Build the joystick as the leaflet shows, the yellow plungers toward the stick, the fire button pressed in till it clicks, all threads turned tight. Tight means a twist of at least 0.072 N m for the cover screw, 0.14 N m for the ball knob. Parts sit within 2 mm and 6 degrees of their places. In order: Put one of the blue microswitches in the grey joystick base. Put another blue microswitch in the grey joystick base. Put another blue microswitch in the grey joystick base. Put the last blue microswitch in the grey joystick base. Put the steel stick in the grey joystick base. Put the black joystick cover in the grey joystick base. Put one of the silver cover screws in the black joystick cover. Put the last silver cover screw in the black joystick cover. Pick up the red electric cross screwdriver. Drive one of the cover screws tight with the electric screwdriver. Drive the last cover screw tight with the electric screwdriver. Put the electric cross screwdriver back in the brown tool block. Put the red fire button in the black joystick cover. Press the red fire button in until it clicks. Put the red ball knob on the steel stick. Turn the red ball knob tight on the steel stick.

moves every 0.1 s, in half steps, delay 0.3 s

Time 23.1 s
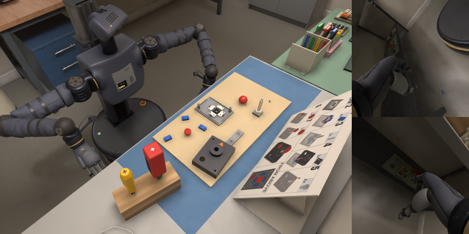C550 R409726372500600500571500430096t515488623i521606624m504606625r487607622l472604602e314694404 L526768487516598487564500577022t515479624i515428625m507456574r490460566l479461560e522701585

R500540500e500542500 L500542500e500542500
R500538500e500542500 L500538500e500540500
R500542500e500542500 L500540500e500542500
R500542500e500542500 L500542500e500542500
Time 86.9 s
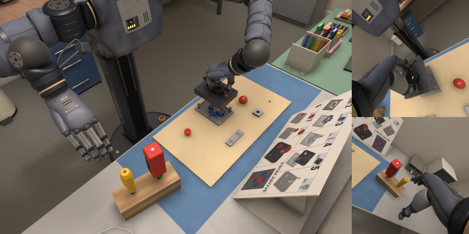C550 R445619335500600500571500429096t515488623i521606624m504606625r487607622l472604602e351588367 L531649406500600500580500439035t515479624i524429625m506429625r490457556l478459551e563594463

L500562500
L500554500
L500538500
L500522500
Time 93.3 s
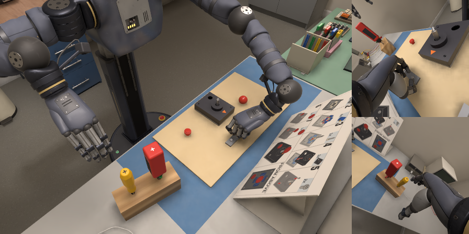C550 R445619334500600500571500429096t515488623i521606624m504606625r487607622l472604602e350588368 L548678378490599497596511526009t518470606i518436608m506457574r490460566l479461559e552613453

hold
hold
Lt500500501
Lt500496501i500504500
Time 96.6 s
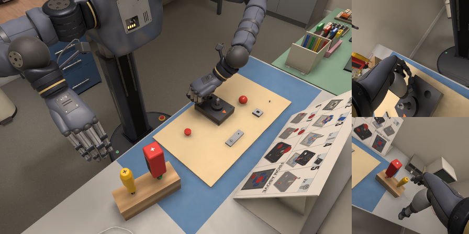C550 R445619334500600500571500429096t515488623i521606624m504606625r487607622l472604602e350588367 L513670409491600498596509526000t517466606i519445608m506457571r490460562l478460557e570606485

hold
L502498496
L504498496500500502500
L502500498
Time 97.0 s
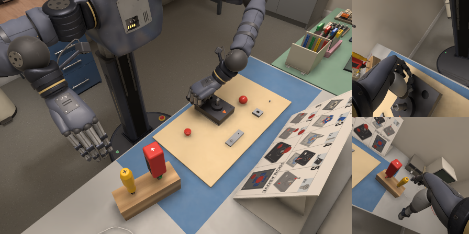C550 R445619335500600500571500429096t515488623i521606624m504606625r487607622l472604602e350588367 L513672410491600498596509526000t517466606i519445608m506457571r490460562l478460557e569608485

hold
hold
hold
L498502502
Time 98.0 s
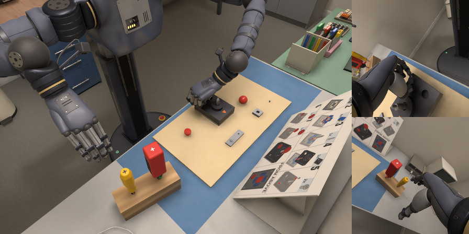C550 R445619335500600500571500429096t515488623i521606624m504606625r487607622l472604602e350588367 L513673409490600498596510526000t517466606i519445608m506457571r490460562l478460557e569608484

hold
Li500501500
Lt500499500
Lt500501500i500499500
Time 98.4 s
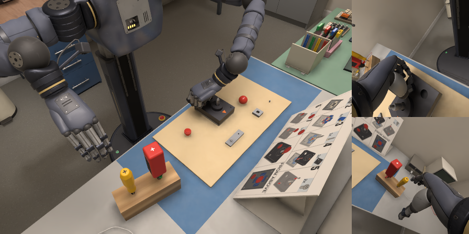C550 R445619334500600500571500429096t515488623i521606624m504606625r487607622l472604602e350588367 L513674409490600498596510526000t517466606i519445608m506457571r490460562l478460557e569609484

L500500500502498500500t500503500i500498499
Lt500504501i500496499
L500498500t500505501i499495500
L500490500t500503500i499493500m500500502r500500502l500500501
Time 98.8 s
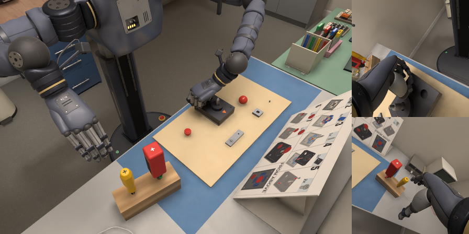C550 R445619335500600500571500429096t515488623i521606624m504606625r487607622l472604602e350588367 L513674409490600499596510526001t517466606i519444608m506457571r490460562l478460557e569609484

L500480500500502500500t500501499l500500502
L500468500m500500502
L500454500t500499500m500500502r500500502e506474502
L504442494e506468500
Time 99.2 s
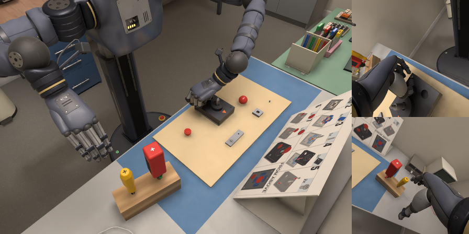C550 R445619335500600500571500429096t515488623i521606624m504606625r487607622l472604602e350588367 L513673409490600499596510527009t517471607i518438608m506457571r490460563l478460557e569609484

L511438485500498502500l501501501e504468496
L528456459498492502500
L543478434500488500500
L550492422500486500500
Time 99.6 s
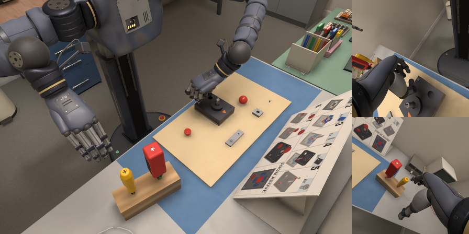C550 R445619335500600500571500429096t515488623i521606624m504606625r487607622l472604602e350588367 L514662408490600499596510526009t517470606i518436608m506457574r490460565l478460559e570604485

L554498421498484498500e484498453
L554500421498484498500e481500447
L552500421498486500500e477500447
L550506424498486500500
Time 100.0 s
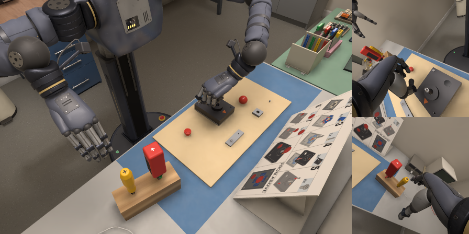C550 R445619334500600500571500429096t515488623i521606624m504606625r487607622l472604602e350588367 L524657394490599498593510535009t517470606i518436608m506457574r490460566l479461559e568602478

L548516428498486498500
L537538446498488498500
L524556465
L513566483500496500500
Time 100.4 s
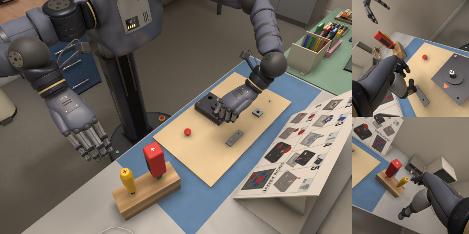C550 R445619335500600500571500429096t515488623i521606624m504606625r487607622l472604602e350588367 L536658377490599496588511545009t517470606i518436608m506457574r490460566l479461559e563602466

L504566494
L502556500498500498500e488524493
L500542500e490514496
L500524502
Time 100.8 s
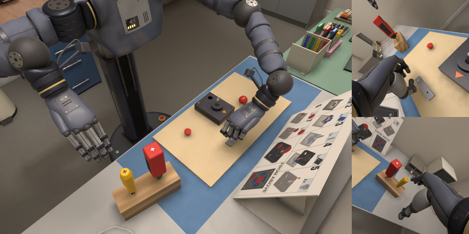C550 R445619334500600500571500429096t515488623i521606624m504606625r487607622l472604602e350588367 L540671370490599496586511550009t517470606i518436608m506457574r490460566l479461559e557609457

hold
hold
L500498500
hold
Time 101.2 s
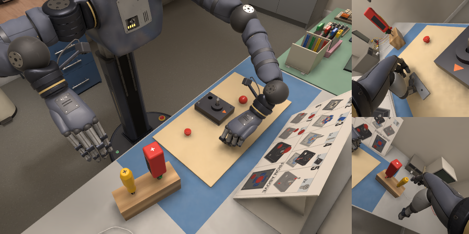C550 R445619334500600500571500429096t515488623i521606624m504606625r487607622l472604602e350588367 L540678370491599495586510549009t517470606i518436608m506457574r490460566l479461559e554613456

hold
L498512498
L496522496
L496516498
L500504500500498500500
hold
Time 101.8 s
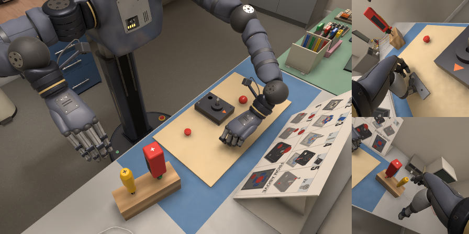C550 R445619335500600500571500429096t515488623i521606624m504606625r487607622l472604602e350588368 L540678370491599495586510549009t517470606i518436608m506457574r490460566l479461559e554614456

hold
L500502500t500496500i500504500
Li500505500
Lt500496500
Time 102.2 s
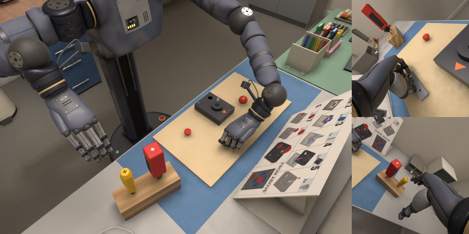C550 R445619335500600500571500429096t515488623i521606624m504606625r487607622l472604602e350588368 L540681369491599495586510550009t517470606i518436608m506457574r490460566l479461559e553615455

Li501505500
Li500505500
Lt500499500i500505500
Lt500498501i500505500
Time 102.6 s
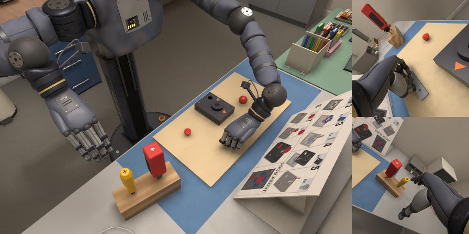C550 R445619335500600500571500429096t515488623i521606624m504606625r487607622l472604602e350588368 L540681369491599495586510550003t517466606i518440608m506457574r490460566l479461559e553615455

Lt500501500i500501499
L500498500m500500499r500500499l500500499
L500490500m500500498r500500498l500500498
L500478502t501498499i500502499m500500497r500500497
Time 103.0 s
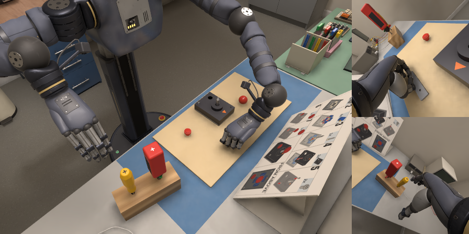C550 R445619335500600500571500429096t515488623i521606624m504606625r487607622l472604602e350588368 L540681369491599495586510550000t517465606i519444609m506457574r490460566l479461559e553615455

L501468514500498500500l500499498
L504464530500494500500
L509468557500486500500e554476573
L512474583500482500500e563470603
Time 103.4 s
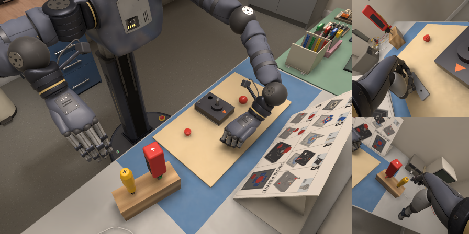C550 R445619334500600500571500429096t515488623i521606624m504606625r487607622l472604602e350588368 L540679370491599495586510550000t517466606i519445607m506457572r490460564l479461558e554614456

L513474597500480502500t500499500
L509474597500478502500
L508480588500480500500
L506490578502484500500
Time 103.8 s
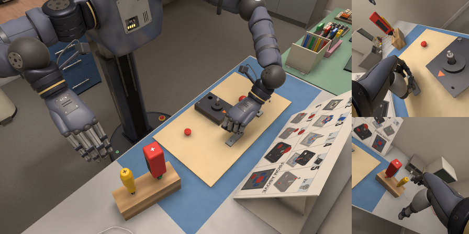C550 R445619334500600500571500429096t515488623i521606624m504606625r487607622l472604602e350588367 L542672381492600494581510558000t518465606i519445607m506457571r490460563l479460557e565608472

L504510548502490502500e507492550
L501526518
L500522502
hold
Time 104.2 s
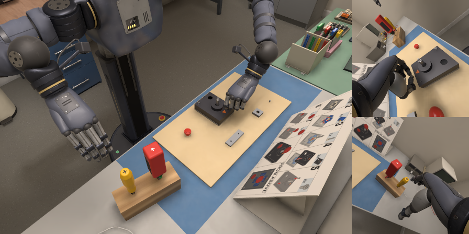C550 R445619335500600500571500429096t515488623i521606624m504606625r487607622l472604602e351588367 L543668401493600493571510570000t518466606i519445607m506457571r490460563l479460557e572604496

hold
hold
L502502500506500498500
L504502500512500499500
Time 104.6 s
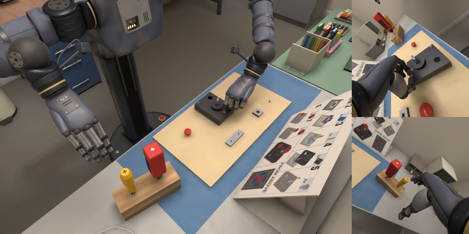C550 R445619334500600500571500429096t515488623i521606624m504606625r487607622l472604602e350588367 L544672403492599493570510571000t518466606i519445607m506457571r490460563l479460557e572605497

L504500498508500498500
L502500498
hold
L500500502
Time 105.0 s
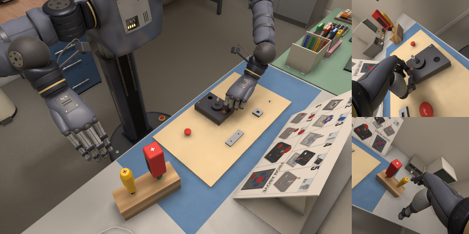C550 R445619335500600500571500429096t515488623i521606624m504606625r487607622l472604602e350588367 L544672404493600497570507571000t518466606i519445607m506457571r490460563l479460557e572604495

hold
L500500500502500500500
L498502500
L498506500502500500500
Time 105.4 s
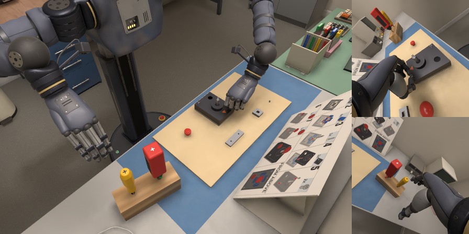C550 R445619335500600500571500429096t515488623i521606624m504606625r487607622l472604602e350588367 L544672404493600498570506571000t518466606i519445607m506457571r490460563l479460557e572604495

L500508502
L500510502
L500508500
L500504500
